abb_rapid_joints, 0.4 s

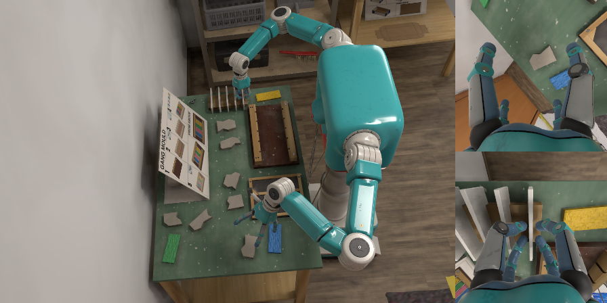R joints 57 64 -62 104 79 -83 -87, 446 -310 28, 0 0 -100, -75 67 0, 23, tips 0 -18 123, 19 0 123, 0 18 123, -18 0 123. L joints 20 85 -13 133 -116 87 -41, 399 425 145, 43 18 -89, 4 -98 -18, 126, tips 0 73 123, 73 0 123, 0 -73 123, -73 0 123. Torso joints 445. Base. Camera 348 1031 1509, 9 -56 -82, -99 -1 -11
T_ROB_R: MoveAbsJ [57.4,63.9,-62.5,104.5,79.1,-83.5,-86.9], vmax, fine, tool0;
T_ROB_R: g_MoveTo 23.2;
T_ROB_R: Set_thumb [0.0,-18.4,123.0];
T_ROB_R: Set_index [18.8,0.0,123.1];
T_ROB_R: Set_middle [0.0,18.2,123.0];
T_ROB_R: Set_ring [-18.2,0.0,123.2];
T_ROB_L: MoveAbsJ [19.7,84.8,-13.1,132.8,-116.3,87.5,-40.8], vmax, fine, tool0;
T_ROB_L: g_MoveTo 126.1;
T_ROB_L: Set_thumb [0.0,72.7,123.1];
T_ROB_L: Set_index [72.8,0.0,123.1];
T_ROB_L: Set_middle [0.0,-72.8,123.1];
T_ROB_L: Set_ring [-72.8,0.0,123.1];
Set_torso [444.8];
Set_base [0.0,0.0,0.0];

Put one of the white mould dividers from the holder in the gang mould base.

T_ROB_R: MoveAbsJ [57.1,63.8,-62.6,104.4,78.7,-83.2,-86.9], vmax, fine, tool0;
T_ROB_R: g_MoveTo 14.1;
T_ROB_R: Set_thumb [0.0,-13.4,123.0];
T_ROB_R: Set_index [13.8,0.0,123.1];
T_ROB_R: Set_middle [0.0,13.2,123.0];
T_ROB_R: Set_ring [-13.2,0.0,123.2];
Set_base [0.1,0.0,0.0];
